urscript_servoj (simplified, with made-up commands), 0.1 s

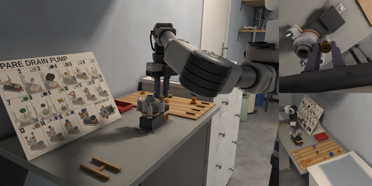R joints -64 97 69 131 72 101 157, 580 -14 124, 1 0 -100, -73 -68 -1, 23. Torso joints 614. Base. Camera 419 858 363, 26 -93 -26, -96 -27 1
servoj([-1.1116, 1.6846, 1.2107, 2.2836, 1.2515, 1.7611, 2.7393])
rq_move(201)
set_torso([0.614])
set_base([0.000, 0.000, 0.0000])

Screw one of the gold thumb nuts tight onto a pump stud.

servoj([-1.1050, 1.6786, 1.2144, 2.2842, 1.2594, 1.7702, 2.7927])
rq_move(166)
set_base([0.000, 0.000, 0.0001])
